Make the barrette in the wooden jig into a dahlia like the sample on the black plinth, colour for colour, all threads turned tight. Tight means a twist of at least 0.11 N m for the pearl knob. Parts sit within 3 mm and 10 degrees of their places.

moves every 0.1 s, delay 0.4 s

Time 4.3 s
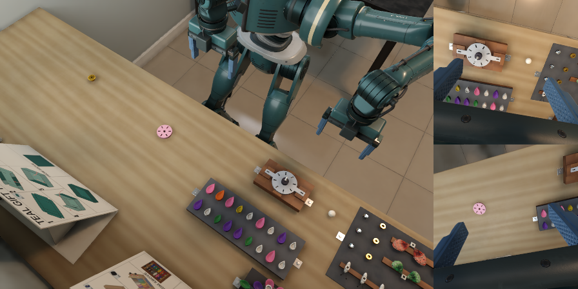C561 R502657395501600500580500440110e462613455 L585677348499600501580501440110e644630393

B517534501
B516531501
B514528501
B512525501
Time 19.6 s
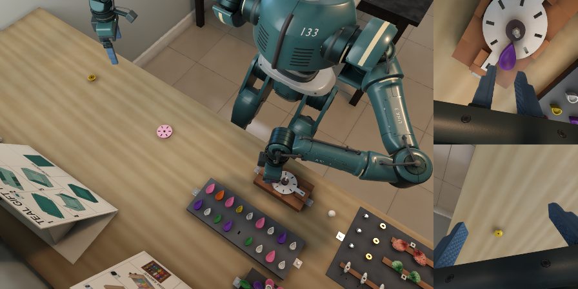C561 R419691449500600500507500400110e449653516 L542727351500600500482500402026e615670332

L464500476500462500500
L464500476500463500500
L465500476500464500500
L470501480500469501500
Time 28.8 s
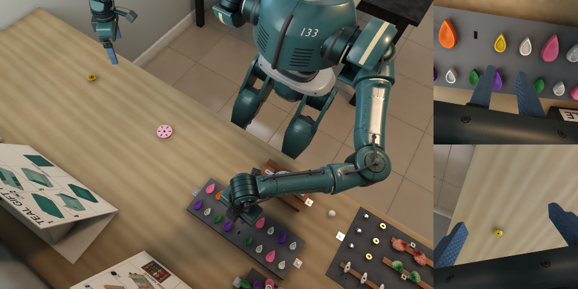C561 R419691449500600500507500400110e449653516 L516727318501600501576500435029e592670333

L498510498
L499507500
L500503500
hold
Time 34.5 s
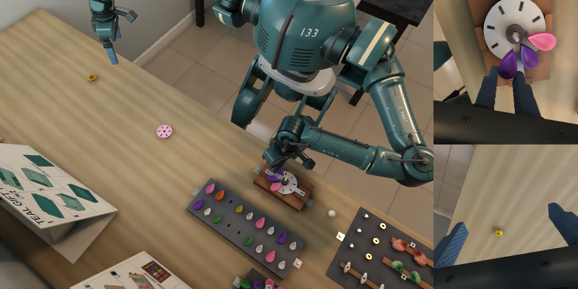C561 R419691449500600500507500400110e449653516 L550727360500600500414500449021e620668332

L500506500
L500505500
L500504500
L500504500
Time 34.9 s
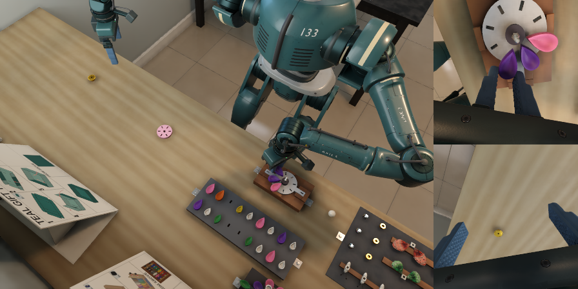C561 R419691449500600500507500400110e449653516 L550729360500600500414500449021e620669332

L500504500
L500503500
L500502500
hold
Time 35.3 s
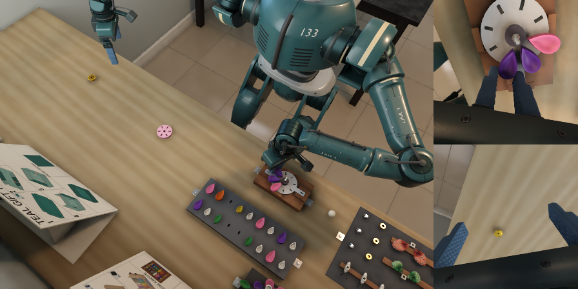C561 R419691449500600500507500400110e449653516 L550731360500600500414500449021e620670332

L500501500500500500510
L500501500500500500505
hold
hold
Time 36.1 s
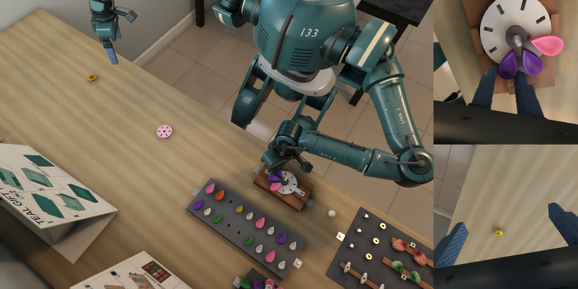C561 R419691449500600500507500400110e449653516 L550732360500600500414500449026e620671332

L498487501500502500500
L495487500500503500503
L486491496500508500500
L476495492500514500500
L465499487500522500500
L457500484500527500500
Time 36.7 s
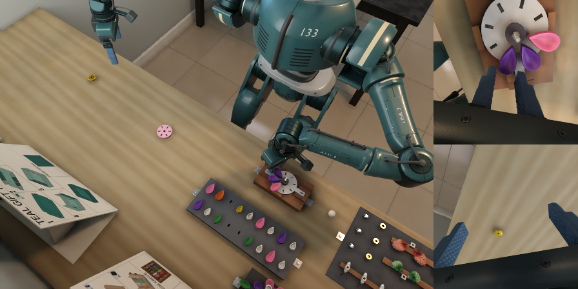C561 R419691449500600500507500400110e449653516 L549729360500600500413500450026e619669332

L451500482499530500500
L449500482499531501500
L449500482500532501500
L449500482500532501500e456494508
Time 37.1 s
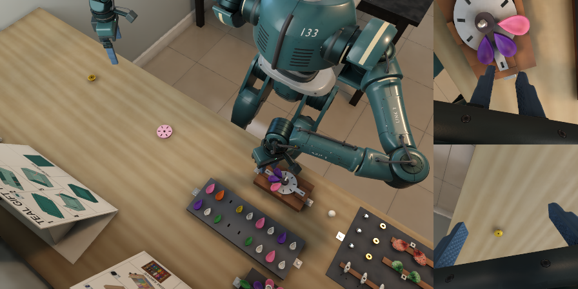C561 R419691449500600500507500400110e449653516 L541727357500600500406501467029e611668331

L449500482499531501500
L452500482499529501500
L460501485499525501500
L469503489499519500500
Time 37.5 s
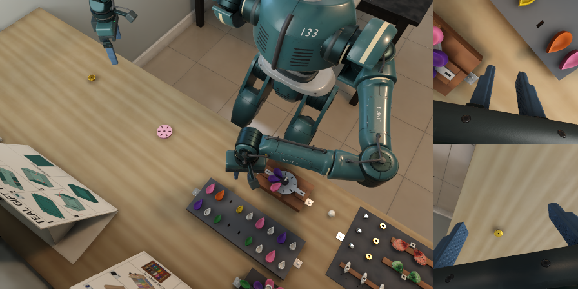C561 R419691449500600500507500400110e449653516 L517727349501600500401501516029e589667333

L481507493500512500500
L491510496500506501500
L497511498
L499508499
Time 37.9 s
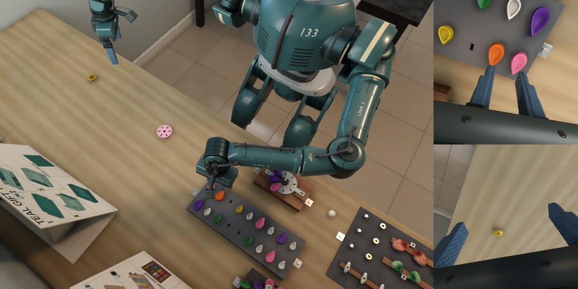C561 R419691449500600500507500400110e449653516 L499727343500600500415500553029e573666339

hold
L500502500
hold
hold
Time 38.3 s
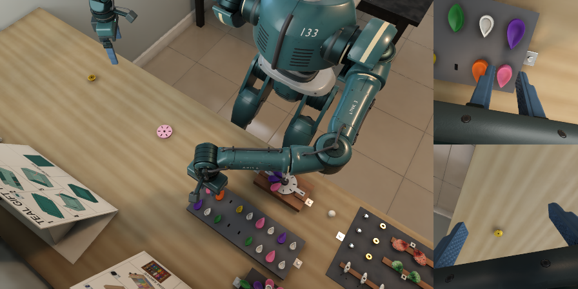C561 R419691449500600500507500400110e449653516 L496731341500600500419500559029e571668340

L500501500
L500503500
L500506500
L500508501
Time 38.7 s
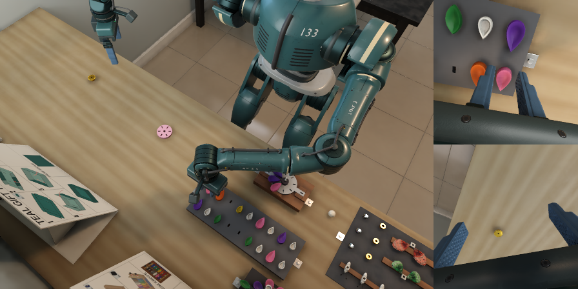C561 R419691449500600500507500400110e449653516 L495731341500600500419500559029e571668340

L500509500
L500509500
L500507500
L500504500
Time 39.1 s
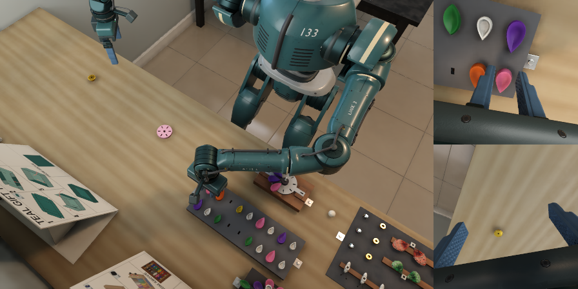C561 R419691449500600500507500400110e449653516 L495733341500600500419500559029e571669341

hold
L500501500
L500500500500500500488
L500500500
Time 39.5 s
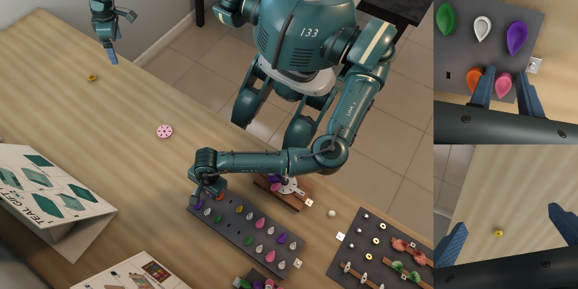C561 R419691449500600500507500400110e449653516 L495736341500600500419500559029e571671341

hold
hold
hold
L500500500500500500495
hold
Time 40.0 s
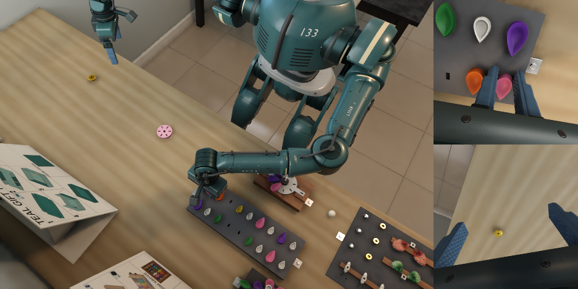C561 R419691449500600500507500400110e449653516 L495736341500600500419500559022e571671341

hold
L500497500
L500493500
L501485500
L502478500500498500500
L506473501500493499500e507484494
L512473503500486499500
L522477504500476500500
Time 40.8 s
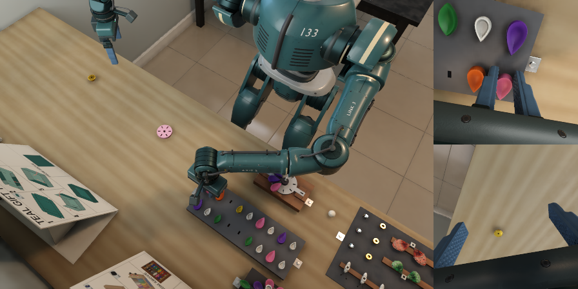C561 R419691449500600500507500400110e449653516 L496735341500600500419500559021e571670341

L532482507500466500500
L541489508501456500500
L547496510501450500500e543501487
L551500510501446499500e546501489
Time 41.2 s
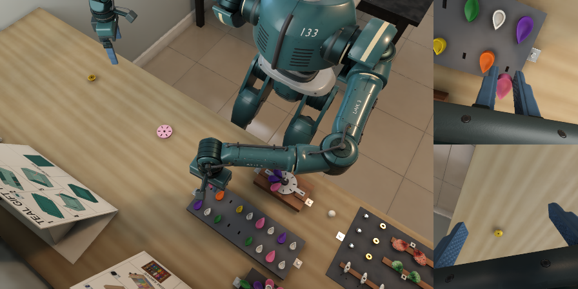C561 R419691449500600500507500400110e449653516 L501723342500600499409500542021e576664337

L552501510501444499500e547501492
L551501510501443499500
L551501511501444500500
L552501511501444499500
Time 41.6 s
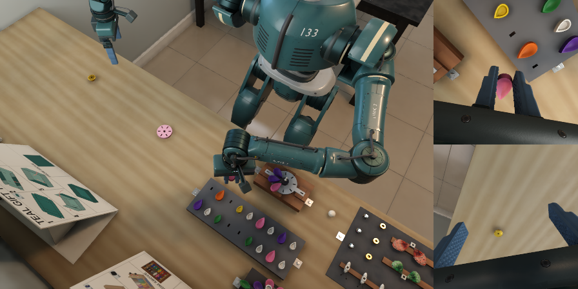C561 R419691449500600500507500400110e449653516 L519720346499600499403499476021e594664332

L552500511501444499500
L551500510501445499500
L549501510500447500500e548498511
L543502509500453500500e543495512
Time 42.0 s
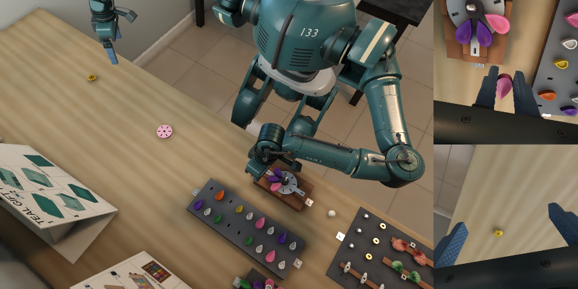C561 R419691449500600500507500400110e449653516 L537720349499600499442499419021e608665330

L536502508501460499500
L525506505501471499500
L516510503500482500500
L508513502500491500500
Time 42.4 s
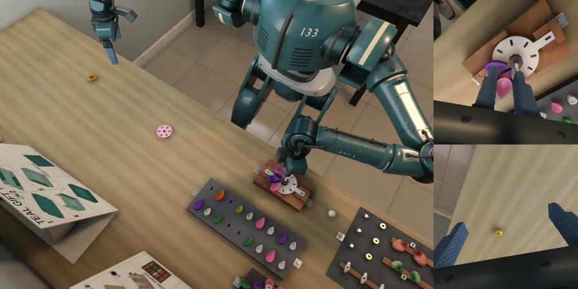C561 R419691449500600500507500400110e449653516 L560720354500600499522499403021e633665335

L504514501
L501511500
L500507499500500500500
L500503500
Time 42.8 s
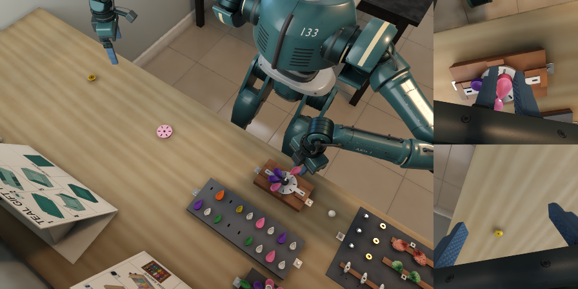C561 R419691449500600500507500400110e449653516 L568724356500600499550499414021e641665338

hold
hold
hold
L499501500
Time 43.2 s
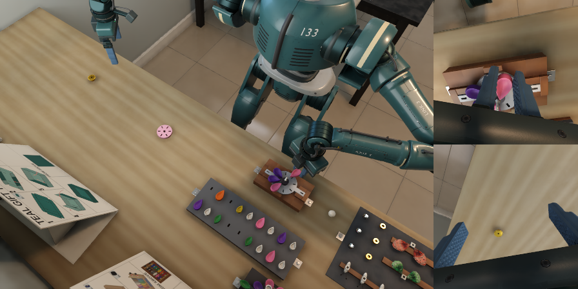C561 R419691449500600500507500400110e449653516 L568727355500600500551499414021e641666338

hold
L500503500
L500504500
L500506500
L500506500
L500506500
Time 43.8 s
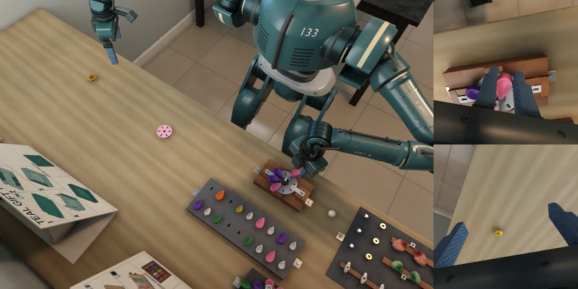C561 R419691449500600500507500400110e449653516 L568727356500600500551499414021e641667338

L500505500
L500504500
L500503500
L500503500
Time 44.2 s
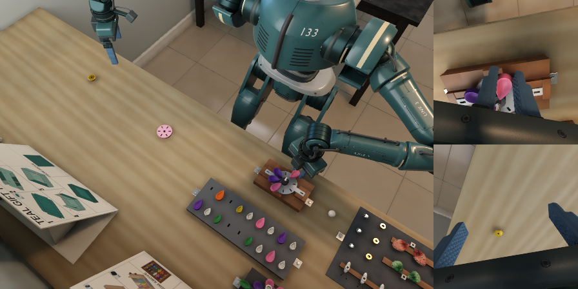C561 R419691449500600500507500400110e449653516 L568730356500600500551500414021e641668339

L500503500
L500503500
hold
L500501500500500500510
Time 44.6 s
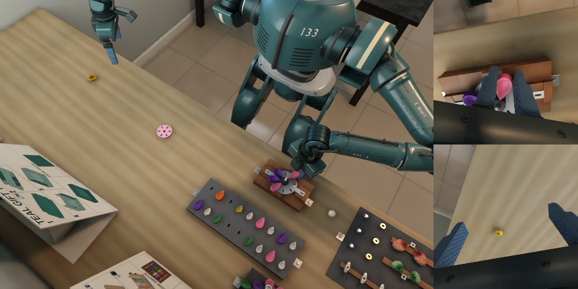C561 R419691449500600500507500400110e449653516 L568731356500600500551499414021e641668339

L500500500500500500505
hold
hold
hold
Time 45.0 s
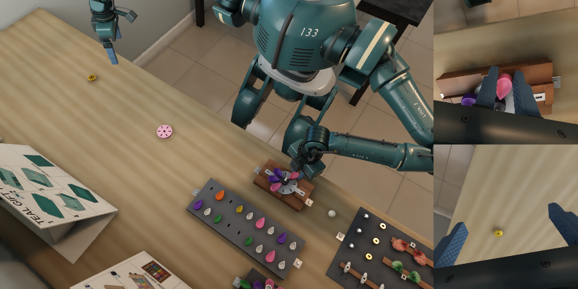C561 R419691449500600500507500400110e449653516 L568732356500600500551499414021e641669339

hold
L500496500
L501492501
L501486501
L501481500500499500500
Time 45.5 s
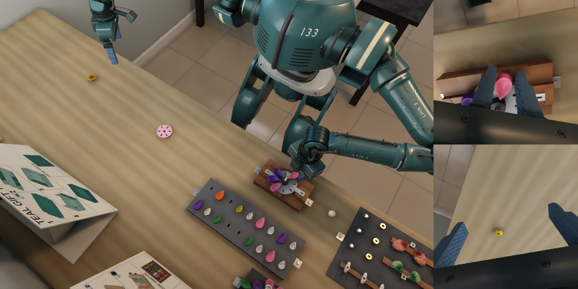C561 R419691449500600500507500400110e449653516 L568732356500600500551499414026e641669339

L497479495500498500500
L492482490500497500503
L484489481500495500500
L477496473500493500500
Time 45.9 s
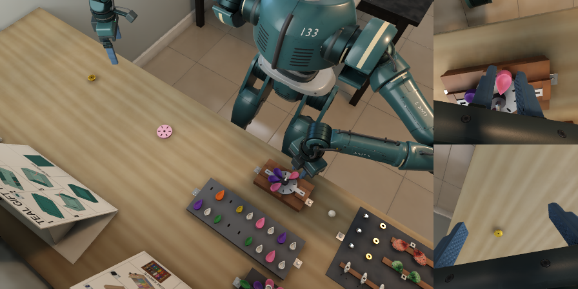C561 R419691449500600500507500400110e449653516 L568727356500600500551499414026e642667339

L472499465500491500500e476498490
L469500461500490500500
L467500460500489500500
L467500461500489500500
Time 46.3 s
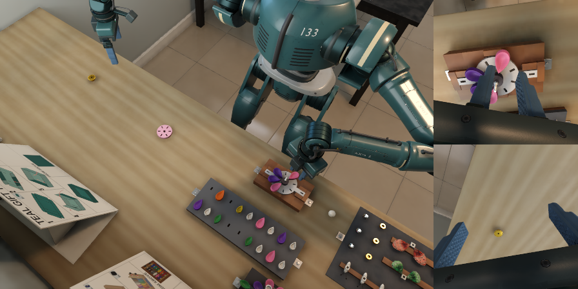C561 R419691449500600500507500400110e449653516 L562722349500600500557500418029e637666336

L467500460499489500500
L468501460499490501500
L470502463499490501500
L474505468499491500500
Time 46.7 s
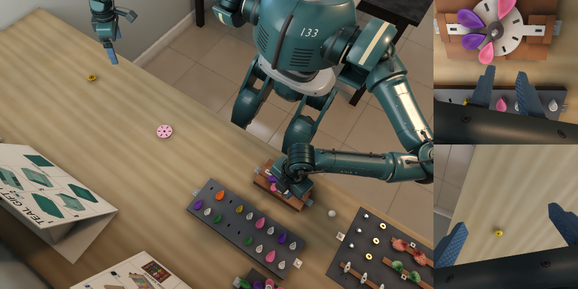C561 R419691449500600500507500400110e449653516 L551722335501600500568500426029e628666333

L481510477499494500500
L488515485499496500500
L495518493
L498517497e498504501
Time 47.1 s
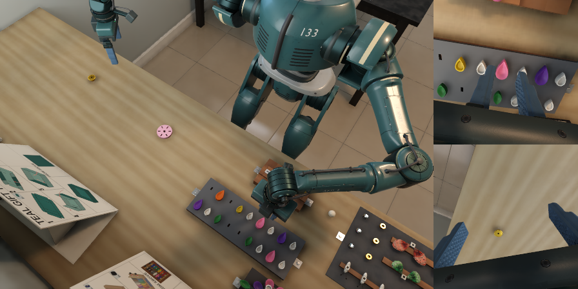C561 R419691449500600500507500400110e449653516 L538722319501600500578500437029e614667331

L500513500500500501500
L500508500
hold
hold
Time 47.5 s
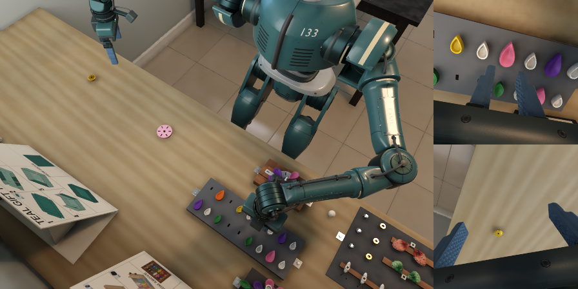C561 R419691449500600500507500400110e449653516 L534728314501600500581499441029e607669331

hold
L500501500
L500503500
L500506500
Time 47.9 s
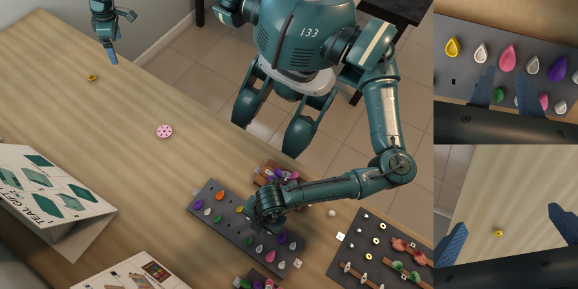C561 R419691449500600500507500400110e449653516 L533731314500600500581500441029e607670331

L500508500
L500510500
L499510501
L499507501500501500500
L500504500
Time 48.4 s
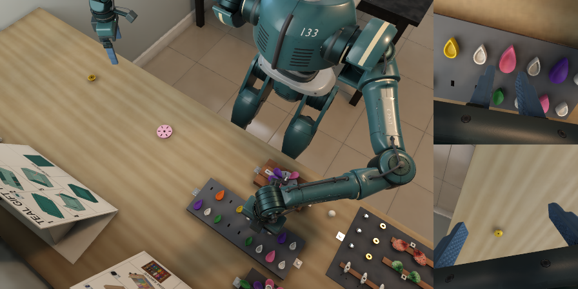C561 R419691449500600500507500400110e449653516 L534733314500600500581500441029e607671331

hold
L500501500
L500500500500500500488
hold
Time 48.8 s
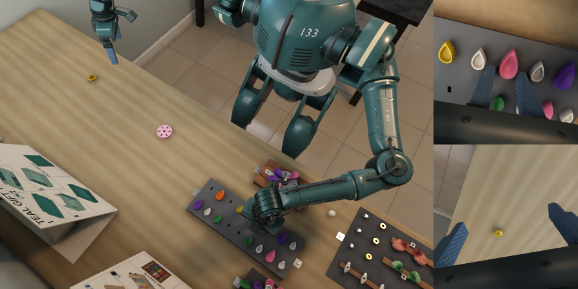C561 R419691449500600500507500400110e449653516 L533736314500600500580500440029e606673332

hold
hold
hold
L500500500500500500495
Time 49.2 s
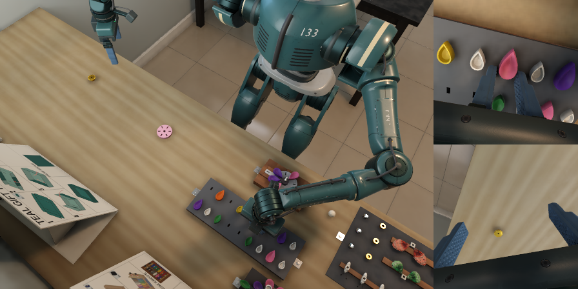C561 R419691449500600500507500400110e449653516 L533737314500600500580500440022e606673332

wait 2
L500497500
L500492500
L501485501500499500500
L503481504500498500500
L508479510500495500500
L514480516500492500500
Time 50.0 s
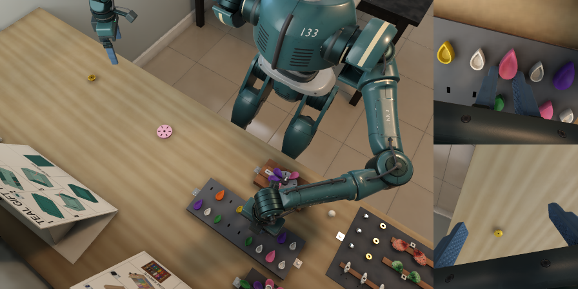C561 R419691449500600500507500400110e449653516 L533736314500600500580500440021e606673332

L520486522500489500500
L523493526501488500500e525494501
L525498528501487499500
L525499528501487500500
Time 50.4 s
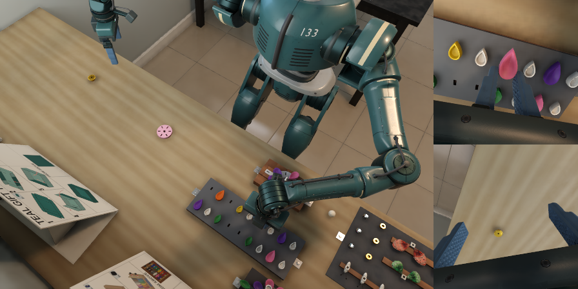C561 R419691449500600500507500400110e449653516 L537727317500600499584500446021e611669331

L524500527501487500500
L521501524500488500500
L515502517500491499500
L510504511501495499500
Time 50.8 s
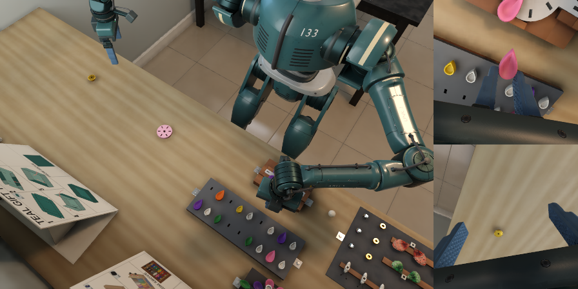C561 R419691449500600500507500400110e449653516 L545725327500600499592499460021e619668332

L505505505501498500500
L502505502
L500503500
hold
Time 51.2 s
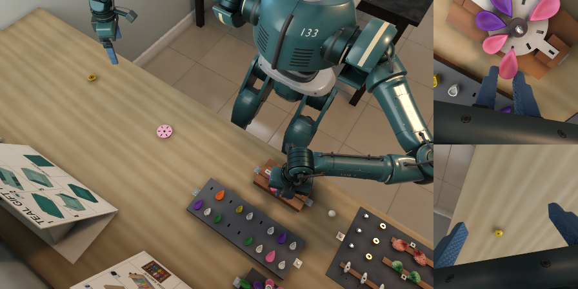C561 R419691449500600500507500400110e449653516 L553726336500600499597499474021e628668334

hold
hold
hold
L500501500
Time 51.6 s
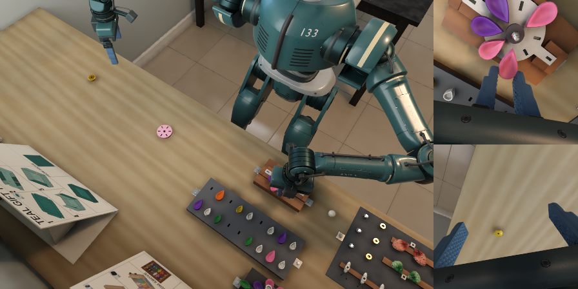C561 R419691449500600500507500400110e449653516 L554727336500600500597500475021e629669334

L500503500
L500505500
L500506500
L500506500
L500505500
L500505500
L500504500
